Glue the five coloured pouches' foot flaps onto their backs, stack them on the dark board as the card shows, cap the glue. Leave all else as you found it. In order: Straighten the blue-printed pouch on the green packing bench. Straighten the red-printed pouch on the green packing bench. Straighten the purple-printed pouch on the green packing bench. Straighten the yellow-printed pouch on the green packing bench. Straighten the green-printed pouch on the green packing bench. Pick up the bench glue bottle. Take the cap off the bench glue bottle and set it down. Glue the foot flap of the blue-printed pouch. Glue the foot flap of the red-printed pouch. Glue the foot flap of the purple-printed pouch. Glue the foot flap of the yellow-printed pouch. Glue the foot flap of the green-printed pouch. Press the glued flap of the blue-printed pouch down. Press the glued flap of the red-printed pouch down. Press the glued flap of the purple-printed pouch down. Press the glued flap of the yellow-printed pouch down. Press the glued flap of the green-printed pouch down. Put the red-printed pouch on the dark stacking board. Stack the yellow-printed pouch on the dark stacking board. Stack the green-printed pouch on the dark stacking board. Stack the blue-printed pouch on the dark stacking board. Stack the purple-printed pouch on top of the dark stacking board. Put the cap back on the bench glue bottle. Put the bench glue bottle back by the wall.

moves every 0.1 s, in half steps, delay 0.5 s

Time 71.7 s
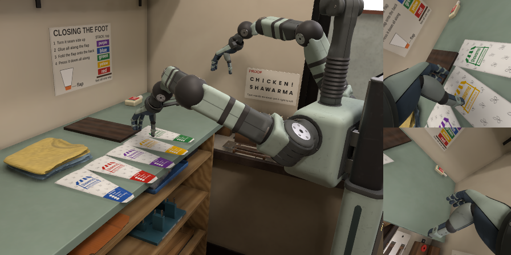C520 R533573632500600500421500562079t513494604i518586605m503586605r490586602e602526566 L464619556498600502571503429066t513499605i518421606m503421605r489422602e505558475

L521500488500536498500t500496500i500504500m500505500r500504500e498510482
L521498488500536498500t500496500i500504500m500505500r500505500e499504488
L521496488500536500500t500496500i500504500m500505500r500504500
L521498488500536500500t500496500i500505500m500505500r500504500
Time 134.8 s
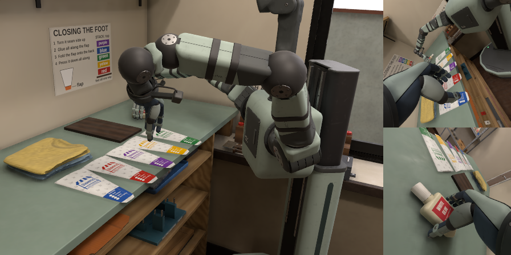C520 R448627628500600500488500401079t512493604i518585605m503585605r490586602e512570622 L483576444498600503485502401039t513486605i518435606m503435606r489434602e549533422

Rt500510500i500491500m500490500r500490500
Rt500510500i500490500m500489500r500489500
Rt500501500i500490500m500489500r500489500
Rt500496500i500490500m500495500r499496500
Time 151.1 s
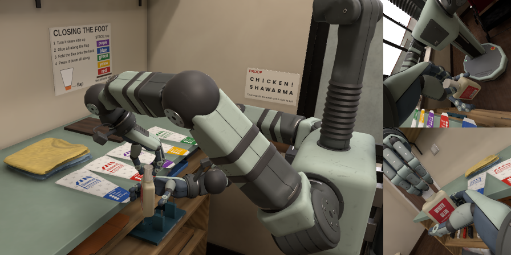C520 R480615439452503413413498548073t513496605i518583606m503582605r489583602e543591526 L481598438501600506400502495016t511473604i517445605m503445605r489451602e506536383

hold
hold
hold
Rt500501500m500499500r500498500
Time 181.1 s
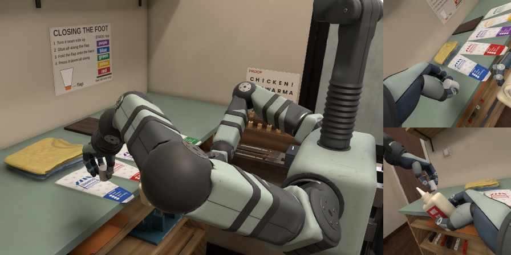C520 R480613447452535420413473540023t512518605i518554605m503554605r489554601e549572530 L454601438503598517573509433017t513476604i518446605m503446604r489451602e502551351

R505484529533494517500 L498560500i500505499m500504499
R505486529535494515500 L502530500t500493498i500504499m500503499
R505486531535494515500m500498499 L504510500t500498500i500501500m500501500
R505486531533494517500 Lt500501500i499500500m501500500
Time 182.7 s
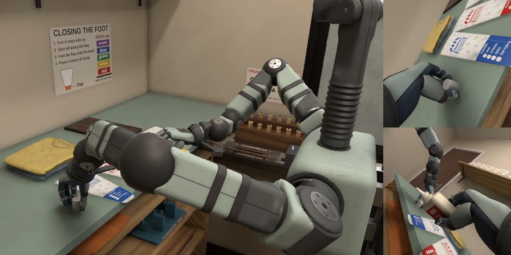C520 R482603475433567468441426468024t512518605i518554605m503555605r489554602e572554538 L436626444500600500572500431033t513483605i517438605m503438605r489442602e492558370

R505488529535494517500
R505488529535494517500e520500506
R505488529533496517500
R505488531533496515500
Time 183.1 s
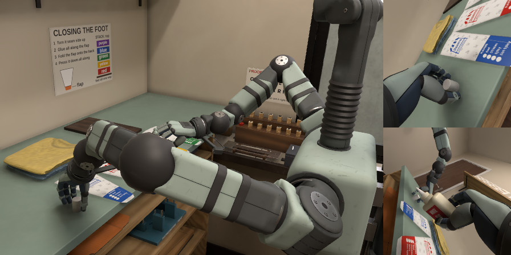C520 R482601482426565482452430447024t512518605i518554605m503555605r489554602e578552539 L436626444500600500572500431039t512486605i517435605m503435605r489435602e492558370

R505488531535494515500
R505488529535494517500
R505490529533494517500
R505490531533494515500
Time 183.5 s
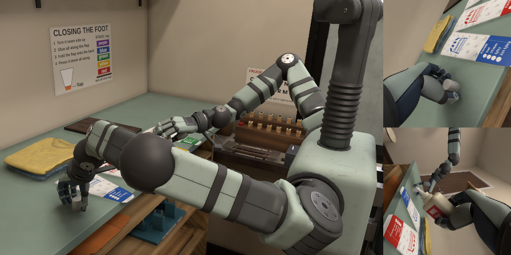C520 R483598489419558494463441428024t512518605i518554605m503555605r489554602e582550540 L436626444500600500572500431040t513487605i518435605m503435605r489434602e492558370

R505490531535494515500
R505490531535494517500
R503488528533494517500
R503490528531496515500
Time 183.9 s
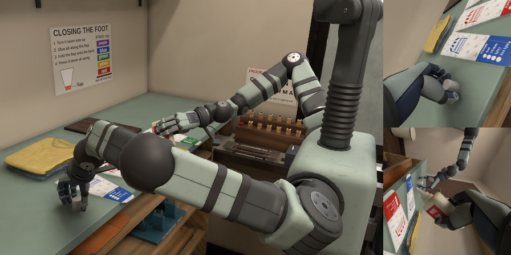C520 R483596496412547505472457414024t513518605i518554605m503555605r489554602e587549540 L436626444500600500572500431040t513487605i518435605m503435605r489434602e492558370

R503492516519498510500
R504496504
hold
R502498498
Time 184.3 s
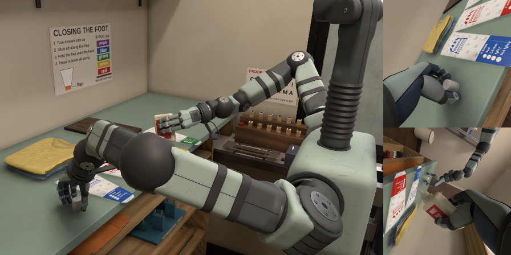C520 R484593503407534511481478404024t513518605i518555606m503555605r489554602e591548540 L436626444500600500572500431040t513487605i518435605m503435605r489434602e492558370

hold
hold
L500498496
hold
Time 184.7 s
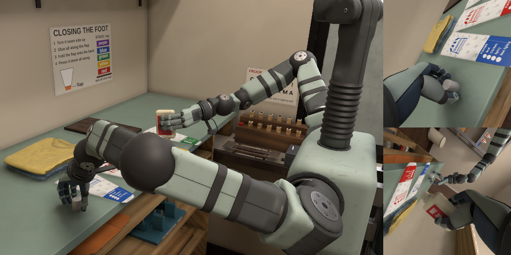C520 R484592507404525513484491402024t513518605i518555606m503555605r489554602e592548540 L436626444500600500572500431040t513487605i518435605m503435605r489434602e492558370

hold
hold
hold
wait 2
L502494498
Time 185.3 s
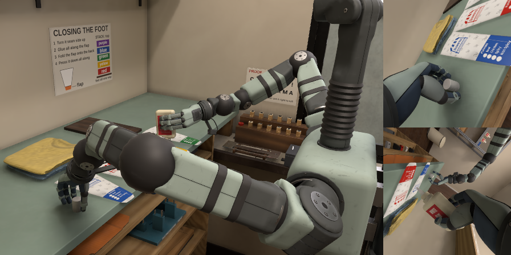C520 R484592507404525513484491402024t513518605i518555606m503555605r489554602e592548540 L436626443500600500572500431040t513487605i518435605m503435605r489434602e492558370

L502470498
L502444498
L504430500
L504434500
L502458500
L502486498
hold
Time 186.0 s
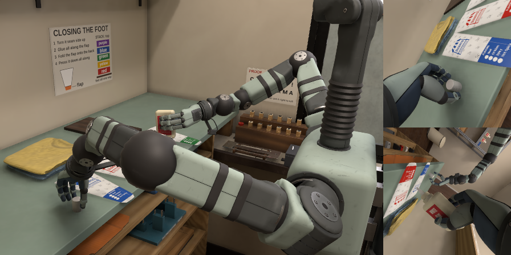C520 R484592507404525513484491402024t513518605i518555606m503555605r489554602e592548540 L436622443500600500572500431040t513487605i518435605m503435605r489434602e492557370

hold
R484506458 L507500511500514500500
R465514418502504500500 L512500523500530500500
R457518402502506498500 L510502527500536500500
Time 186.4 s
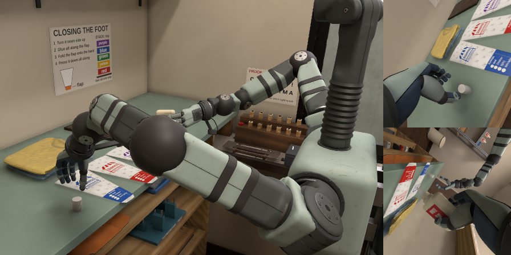C520 R484592507404525513484491402024t513518605i518555606m503555605r489554602e592548540 L436611444500600500572500431040t513487605i518435605m503435605r489434602e495551371

R459516402500504498500 L511504529502536500500
R461516402500504500500 L515502532502536502500
R461516404500504500500 L515500532500536502500
R461518404500504498500t499511498i499494498m501498500e420500436 L515500530500536500500
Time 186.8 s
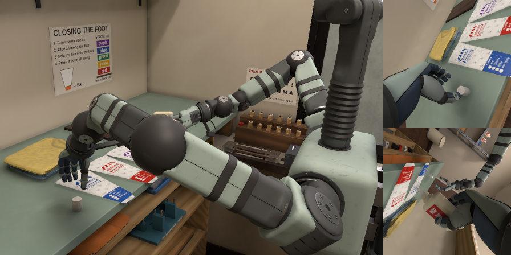C520 R482593501404525514483490402023t513518605i518555606m503555605r489554602e589547539 L437611446500600500567500426040t513487605i518435605m503435605r489434602e495551371

R462516410500504500500e430504437 L513500529502536500500
R479508444e456504460 L513502529502536500500
R496500480500502500500 L515500532500536500500
L517500534500536500500
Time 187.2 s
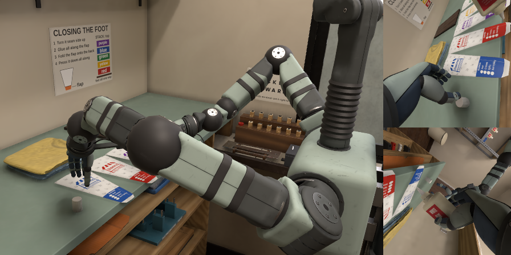C520 R472597480405526518479491403023t513518605i518555606m503555605r489554602e571543529 L440612452499600501544501410040t513487605i518435605m503435605r489434602e494553375

L515502532500536502500
L513502529500534502500
L513506529500534500500
L512526527500530500500
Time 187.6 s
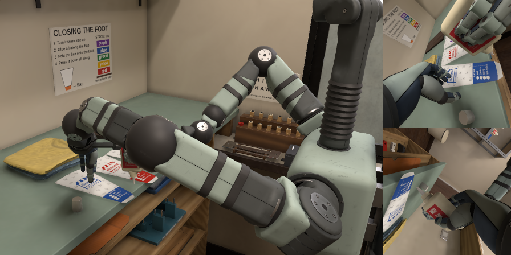C520 R465600465406527520477491403024t513518605i518555605m504555605r489554602e557543517 L442613458500600502518502402040t513487605i518435605m503435605r489434602e493554381

R502498500 L510542521502524500500
L507532511502514500500
hold
hold
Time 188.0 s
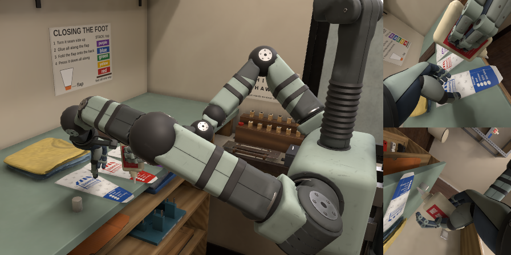C520 R465600466406527520477491403024t513518605i518555605m504555605r489554602e557542517 L445613465500600501491501400040t513487605i518435605m503435605r489434602e492556389

hold
R495510486t499514497i500492498m500497499 L504526498498502500500
R490524473t500524493i499487496m500494498r501497499 L504552496
R487530467502500500500t502531488i499482493m500492497r501496499 L502550496
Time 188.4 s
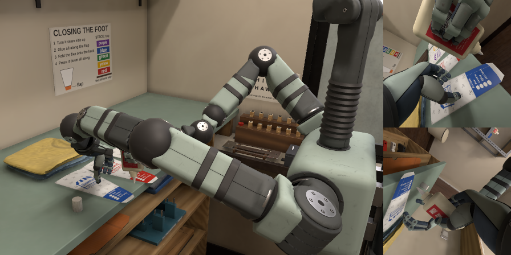C520 R465600466406527520477491403024t513518605i518555605m504555605r489554602e557542517 L446620469500600502477502403040t513487605i518435605m503435605r489434602e491561396

R489528469t502531488 L502528498
R496522480t502532487i500480492m500490496 L504510498
R501518492t502531488r500495499
R500516500500502500500
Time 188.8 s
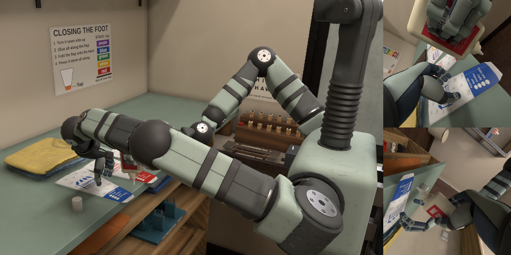C520 R465602464406527520477491403023t512519605i518555605m504555605r489554602e555543516 L447623469500600501476501403040t513487605i518435605m503435605r489434602e490562396

R500514500
R498506496 Lt501500500
R497500492
R497498490
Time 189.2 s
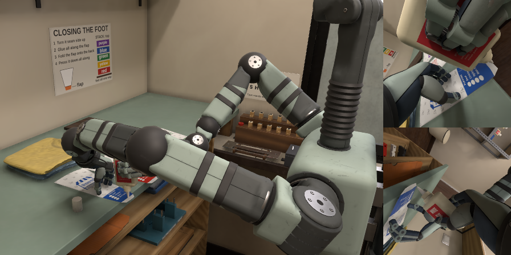C520 R462608458406527521477492403022t513520605i518554605m503555605r490554602e549547511 L446628469500600502476502403040t512487605i518435605m503435605r489434602e489565396

R497498490
R497498490 Lt502500500
R499498492
R504492502
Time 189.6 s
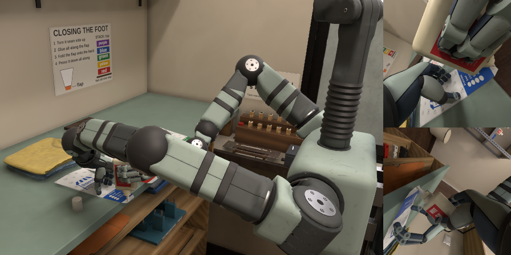C520 R462610458406527521476492403022t513520605i519554605m503554605r489554602e547549511 L446628469500600501476501403040t512487604i518435605m503435605r489434602e489565396

R509488513
R510494517
R509504513
R507506511
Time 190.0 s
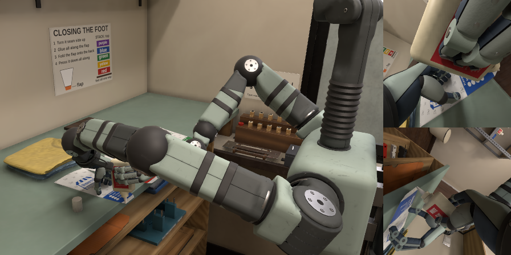C520 R461610456406527521476492403022t513520605i519554605m503554605r489554602e546549509 L446629469500600501476501403040t512487604i518435605m503435605r489434602e489565396

R507502509
R507500509
R507498509
R507498511e505508514
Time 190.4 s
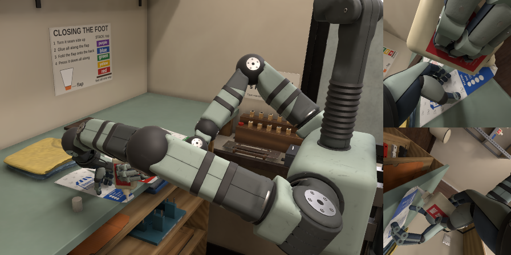C520 R462610458406527521476492403022t513520605i519554605m503554605r489554602e547548510 L446629469500600501476501403040t512487604i518435605m503435605r489434602e489565396

R507498511 Lt502500501
R507500509
R507498509
R507498509
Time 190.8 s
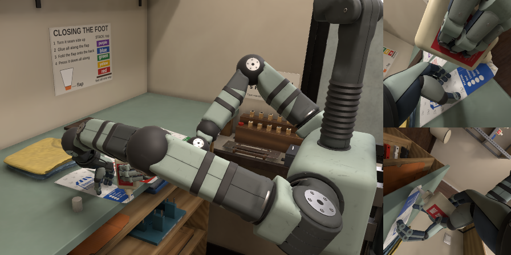C520 R463611460406527521476492403022t513520605i519554605m503554605r489554602e548548512 L446629469500600501476501403040t512487604i518435605m503435605r489434602e489565396

R505498509
R505498509
R507496507 Lt503500500
R506490505
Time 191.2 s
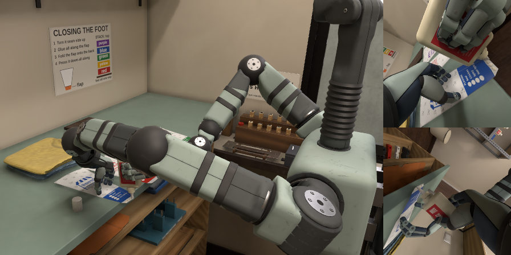C520 R464611462406527521476492403022t513520605i519554605m503554605r489554602e549549514 L446628469500600501476501403040t512487605i518435605m503435605r489434602e489565396

R504480502
R502460500 Lt502500499
R500446498
R500460498
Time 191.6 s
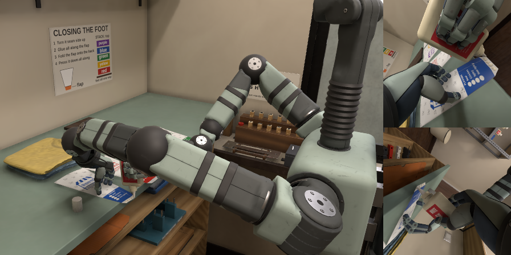C520 R465610464406527521476492403022t513520605i519554605m503554605r489554602e550549516 L446628469500600501476501403040t512487605i518435605m503435605r489434602e489565396

hold
hold
Lt502500501
Li499500500
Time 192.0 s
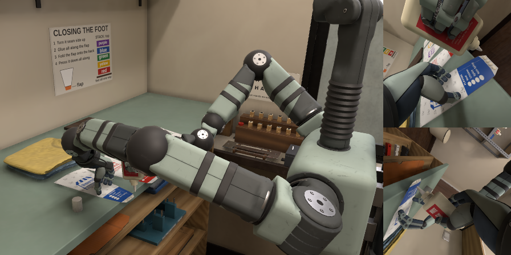C520 R466604465406527521476492403022t513520605i519554605m503554605r489554602e553545516 L446629469500600501476501403040t513487604i518435605m503435605r489434602e489565396

hold
Rt500529489i498483493m501491497 L502504500
Rt500524492i498485495m501493498 L498504502500498500500
Rt499521494i498488496m501494498r501496499 L494504503500494500500t501499500
Rt499518495i499489497m500495499r501497499 L490504503500492500500
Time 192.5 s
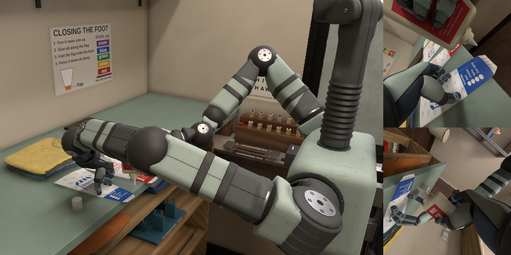C520 R465601464406527521476492403022t513520605i519554605m503554605r489554602e556542515 L446629469500600501476501403040t513487604i518435605m503435605r489434602e489565396

Rt499517496i499490498 L492502503500494500500t498498500
Rt499516496i500491498m500496499 L496496504t497499500
Rt498515496r500498499 L500482502502498500500t496499500
Rt498515496 L502454500502494500500
Rt498514496 L504438498500492500500t499500500
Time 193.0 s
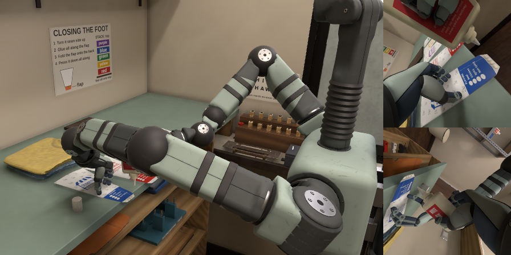C520 R466601464406527521476492403022t513519605i518554605m504554605r489553602e556542515 L445628469500600501477501403041t516488605i517435605m503435605r489434602e489566397

Rt499514497 L506460499
Ri499492497r500498499
hold
Rt500514497i500493498m500497499r500499500
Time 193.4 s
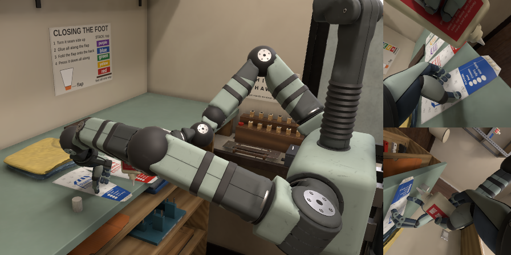C520 R465602465406527521476492403023t513518605i517554606m503554606r490554602e556542515 L444627470500600501480501402039t513486605i517435605m503435605r489434602e489566398

B500498500
B500488500
B500473500
B501458500
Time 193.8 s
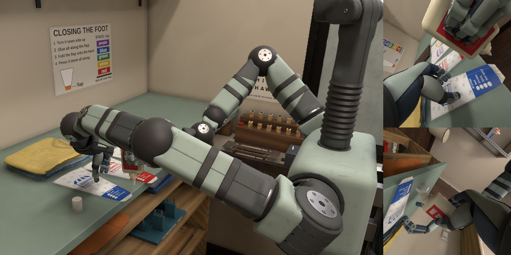C520 R466601464406527521476492403023t512518605i517554606m503554606r490554602e556542515 L444619470500600501484501401039t512486605i517435605m503435605r489434602e491562398

B501450500
L504498504 B501448500
Ri499493498 B501454500
B501466500
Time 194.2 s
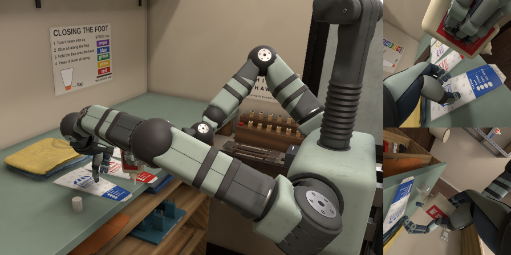C520 R466601465406527521476493403023t512518605i518554606m503554606r490554602e557542516 L444620471500600502484502401039t512486605i517435605m503435605r489434602e492562399

B500484500
R499498490502500500500
hold
L502498496
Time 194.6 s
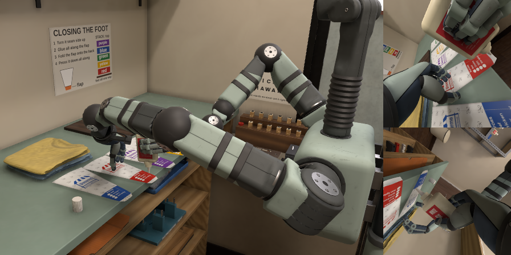C520 R474601486406527521476492403023t512518605i518554606m503554606r490554602e564542535 L453619491500600501484501401039t512486605i517435605m503435605r489434602e499562418

hold
hold
hold
hold
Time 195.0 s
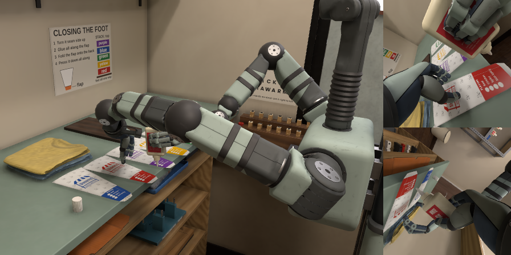C520 R478601494406527521476492403023t512518605i517554606m503554606r490554602e568542543 L456619499500600501484501401039t512486605i517435605m503435605r489434602e503562426

R497510484500498500500 L509514491500502500500
R493520471500494498500t502521494i500489496m500494497r500497499 L515528487502504500500
R491526465500492498500t503531489i500483494m501491496r500496499 L515534485502504500500
R491526467500494500500t503534487i500482493m501490496 L513534485500504500500
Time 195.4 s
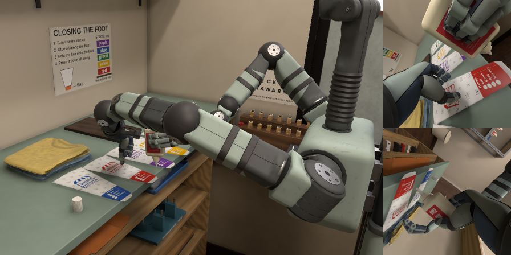C520 R478601493406527521476492403023t512518605i517554606m503554606r490554602e568542543 L456619499500600501484501401039t512486605i517435605m503435605r489434602e503562426

R496520480500496500500i499481493r500496499 L509528491
R501514492 L506522497
R502512500
R502512498 L504506498500500500500
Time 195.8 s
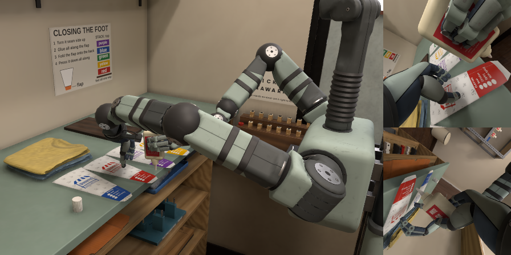C520 R477604490406527520478492403023t512518605i517554606m503554606r490554602e565543542 L457622497500600501482501402039t512486605i517435605m503435605r489434602e502562424

R500508496
R499502492 Lt502500500
R497500490
R497498492
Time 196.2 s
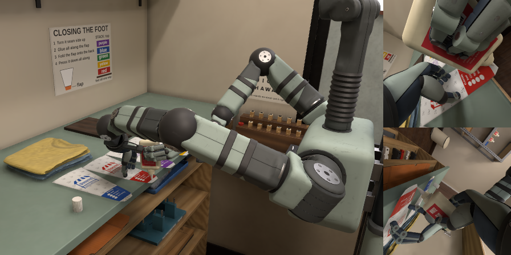C520 R475609485405528516481493402022t513519605i516554606m504554605r489553602e561547539 L459628495500600502481502402040t512487605i517435605m503435605r489434602e501564421

R497498492
R497496492
R502492502 Lt502500500
R509488513
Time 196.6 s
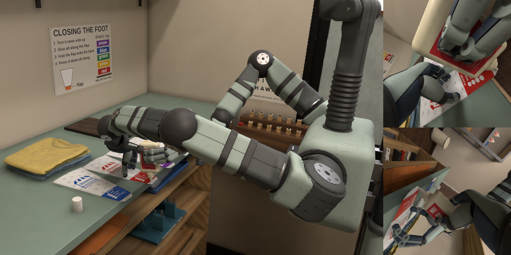C520 R475611484405528516481493402022t513519605i515554606m504554605r489553602e559548539 L459628495500600502480502402040t511487604i517435605m503435605r489434602e501564421

R510496517 Lt503501500
R509506515t500532487i501480492 Lt503501501
R507506511
R507502509
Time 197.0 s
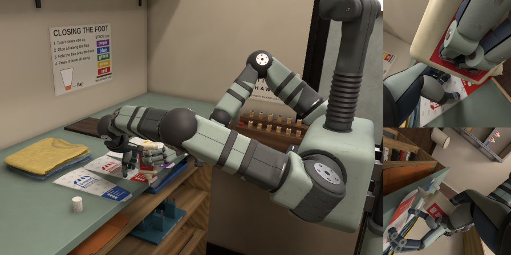C520 R474611482405528516481493402022t513519605i515554606m504554605r489553602e558549537 L459629495500600502480502402040t512487604i517435605m503435605r489434602e501564421

R507498509
R505498511
R505498511
R507498509
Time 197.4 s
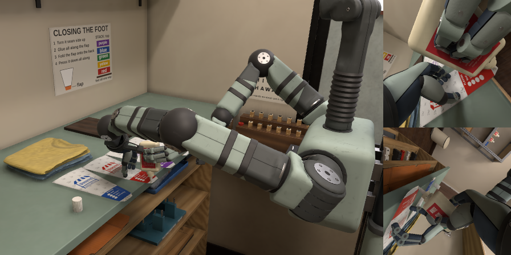C520 R475610485405528516481493402022t513519605i515554606m504554605r489553602e560548539 L459629495500600502480502402040t512487604i517435605m503435605r489434602e501564421

R507498509
R505498509 Lt503501500
R505498509
R507498509
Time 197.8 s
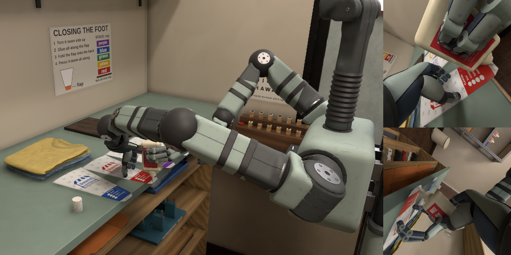C520 R476611487405528516481493402022t513519605i515554606m504554605r489553602e560548541 L459628495500600502480502402040t512487605i517435605m503435605r489434602e501564421

R507498509
R505498509
R503490506t499532488m500490496e507502511
R504480502
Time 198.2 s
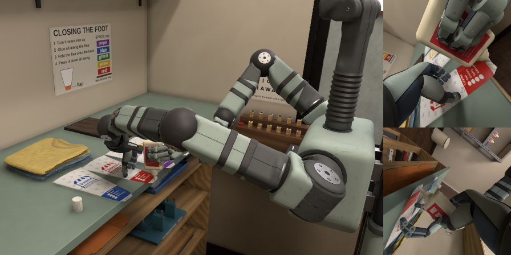C520 R477611489405528516481492402022t513519605i515554606m504554605r489553602e562548542 L459628495500600502480502402040t512487605i517435605m503435605r489434602e501564421

R502460500
R500448498 Lt503500500
R500462498
R502486498
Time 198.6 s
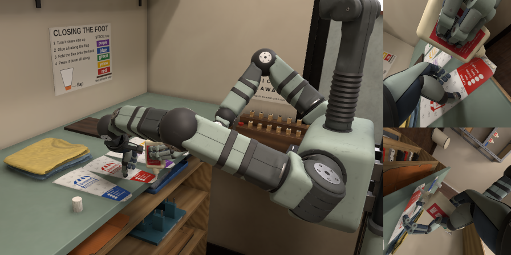C520 R478610491405528516481493402022t513519605i515554606m504554605r489553602e563548544 L459628495500600502480502402040t512487604i517435605m503435605r489434602e501564421

hold
hold
hold
hold
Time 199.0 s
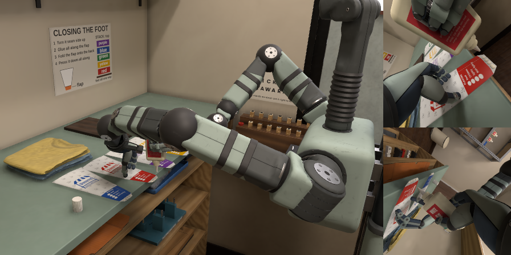C520 R478603492405528516481493402022t512519605i515554605m503554605r489553602e567543544 L459628495500600502480502402040t513487604i517435605m503435605r489434602e501564421

R499518494500492500500
R495536489500486500500
R495536493500490500500
R498524496500496500500 Lt502500501
R500516498
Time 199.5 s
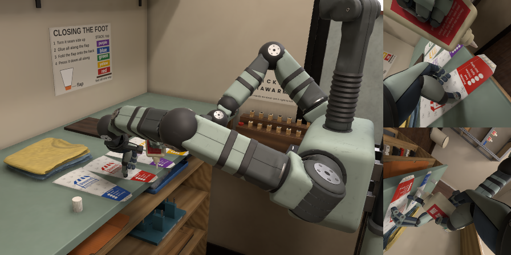C520 R478602492405528516481493402022t512519605i515554605m503554605r489553602e568542543 L459629495500600502480502402040t513487604i517435605m503435605r489434602e501564421

R502514500
R504508504
R503502506
R505498509
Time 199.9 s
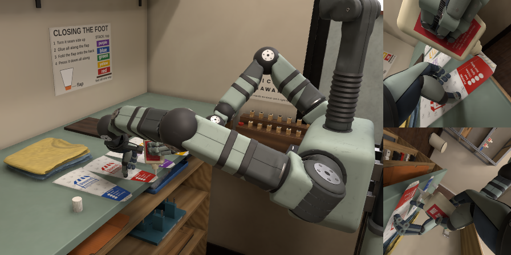C520 R477607490405528510487493401022t512519605i515554605m503554605r489553602e564547545 L459629495500600502480502402040t514487604i517435605m503435605r489434602e501564421

R505498509 Lt501500500
R505498509
R505498509
R505498509
